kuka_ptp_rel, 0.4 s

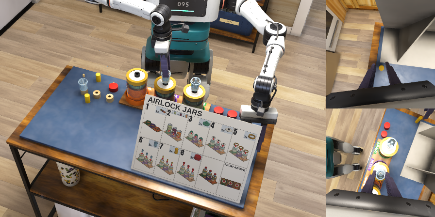R joints 121 24 -103 91 -59 83 160, 454 -57 226, 2 12 -99, 99 -11 1, 34. L joints 93 27 -96 47 89 -70 18, 713 283 92, 34 -1 -94, -4 -100 0, 37. Torso joints 378. Base. Camera 1689 -67 1318, -69 0 -73, -4 100 4

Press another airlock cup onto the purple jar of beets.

R: PTP_REL {A1 -0.06, A2 -0.11, A3 -0.05, A4 -0.01, A5 -0.09, A6 -0.05, A7 0.06}
R: GRIP(48.5)
L: PTP_REL {A1 -0.02, A2 -0.04, A3 0.01, A4 -0.10, A5 0.02, A6 0.00, A7 -0.06}
